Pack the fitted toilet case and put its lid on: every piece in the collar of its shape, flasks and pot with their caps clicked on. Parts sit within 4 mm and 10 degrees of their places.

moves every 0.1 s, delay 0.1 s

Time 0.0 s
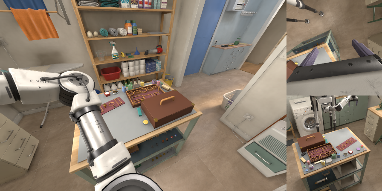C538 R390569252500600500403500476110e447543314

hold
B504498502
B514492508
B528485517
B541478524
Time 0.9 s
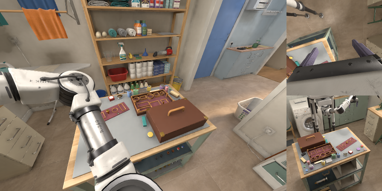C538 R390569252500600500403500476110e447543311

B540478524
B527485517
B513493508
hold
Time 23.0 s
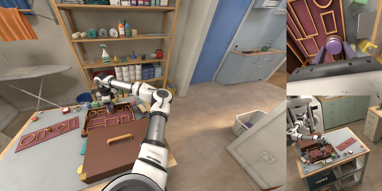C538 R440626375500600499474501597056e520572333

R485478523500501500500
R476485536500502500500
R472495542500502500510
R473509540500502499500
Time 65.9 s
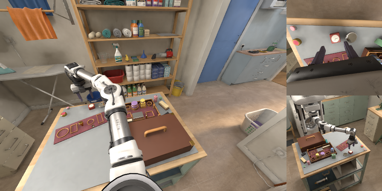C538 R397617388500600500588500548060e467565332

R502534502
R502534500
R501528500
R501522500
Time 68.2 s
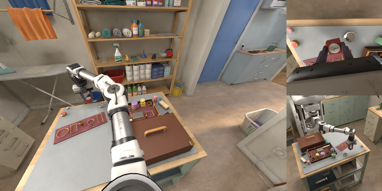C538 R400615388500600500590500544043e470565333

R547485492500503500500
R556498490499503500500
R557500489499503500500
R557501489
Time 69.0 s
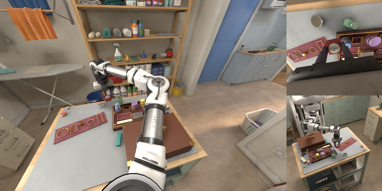C538 R442608380500600501593500538043e514556332

R557501490499502500500
R557501490500503500500
R557500490500503500500
R557500490
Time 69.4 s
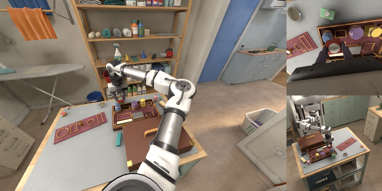C538 R464608376500600501594500534043e535555324

R557500490499502500500
R556500490499503500500
R556500490500503499500
R556500490500503499500
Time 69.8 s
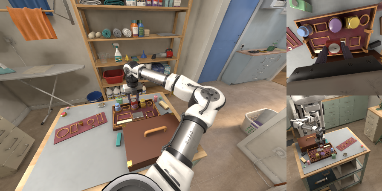C538 R487608372499600500595501531043e552555312

R555502491
R548513492499502500500
R537526494500503500500
R522540496500503500500e515522488
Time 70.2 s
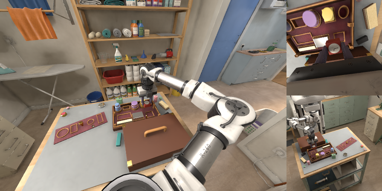C538 R508612368500600500596500528043e564557299

R510545498500502500500e509524496
R503539499500502500500e504521501
R501527500
R500514500
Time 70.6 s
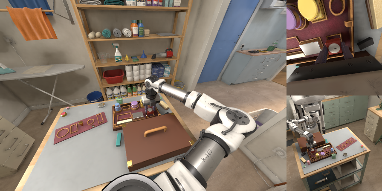C538 R513628367500600500597500525043e569566296

hold
hold
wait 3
R501499500
hold
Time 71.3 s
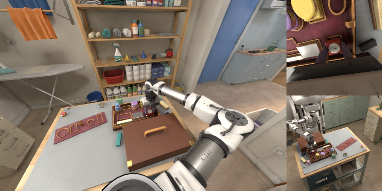C538 R513630367500600500597500525043e569568296

hold
hold
R500501501
R501503501
R502505500
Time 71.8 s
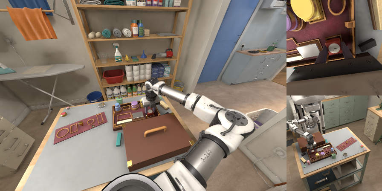C538 R513631367500600500597500525043e569567296

R502506500
R501505500
R500505500
R500505500
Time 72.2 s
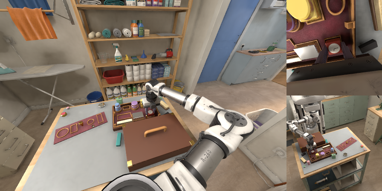C538 R514633367500600500597500525043e569569296

R500504500
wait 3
R500500500500500500510
R500500500500500500509
hold
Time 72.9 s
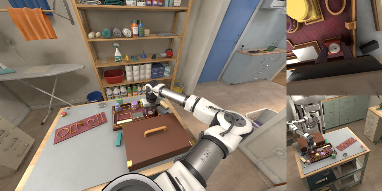C538 R514634367500600500597500525043e569569296

hold
hold
hold
R500497500
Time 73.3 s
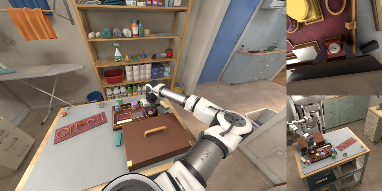C538 R514634367500600500597500525052e569569296

R500488500
R503479502500499500500
R511471509500495500500
R521470517500491500500
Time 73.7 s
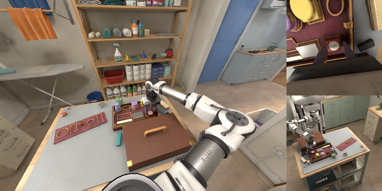C538 R514628368500600500597500526052e569567296

R531478526500489500500
R538489531500489500496
R540497534500489500500
R540503533500489499500
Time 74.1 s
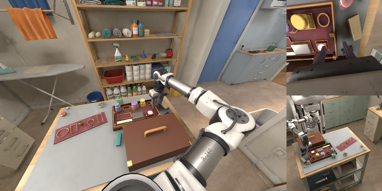C538 R528621378499600500592501540052e568565297

R537508531501490499500
R532513526501491499500
R520517517501493500500
R510516509500495500500
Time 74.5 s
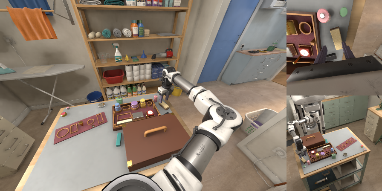C538 R542624389500600500585501552048e565568302

R503510504
hold
hold
R500509499
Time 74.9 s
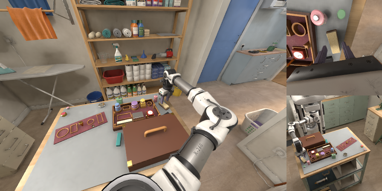C538 R543627391500600499584501555048e564570303

R501518498
R500522498
R500518500
R500511500
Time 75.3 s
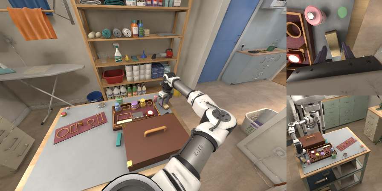C538 R543634390500600500584501555048e565573303

hold
hold
R499499500500500500472
hold
hold
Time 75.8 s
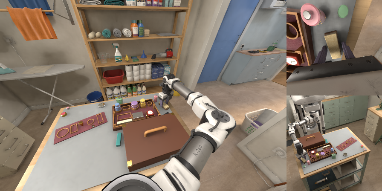C538 R543636390500600500584500555048e565574303

hold
hold
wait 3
R500489500501497500500
R498476499501494500500
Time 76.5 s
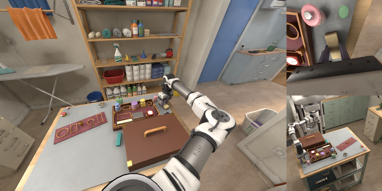C538 R543636390500600500584500555031e565574303

R490461496500488500500
R480455492499484499500
R468457488500481499500
R458466484500480500500
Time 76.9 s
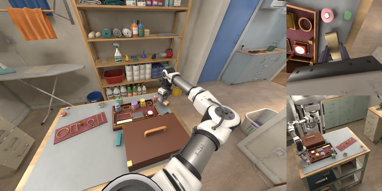C538 R539622389500600500575500566031e565567302

R450476481500479501500
R446484479499480500500
R445491478499480500500
R445494479500480500500
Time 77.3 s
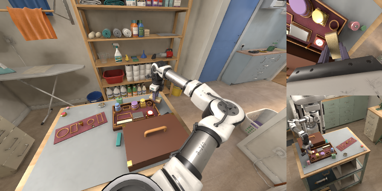C538 R520611382500600500553500585031e563561303

R444498479500480501500
R444499479500480500500e486503516
R444501479499480500500e483502518
R444502479499480500500e481502519
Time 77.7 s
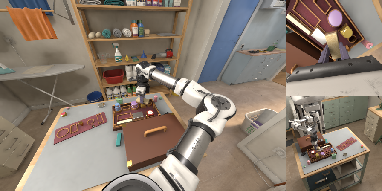C538 R497610374500600500527499596031e558560308

R446508479500480501500
R449517480500480501500
R460531485500480500500
R471540489500482500500
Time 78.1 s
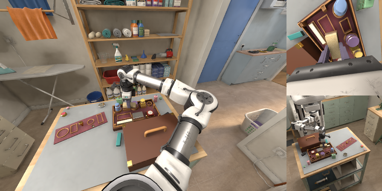C538 R475613366500600500499500600031e550562316

R484538494500486501500
R493528497500490501500
R499514500500494500500
R500505500500498500500
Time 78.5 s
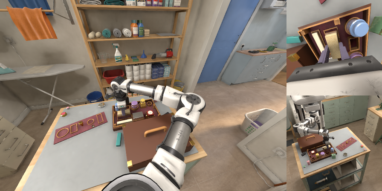C538 R467628363500600500478500597031e546569320

hold
hold
hold
R500502500
R500504500
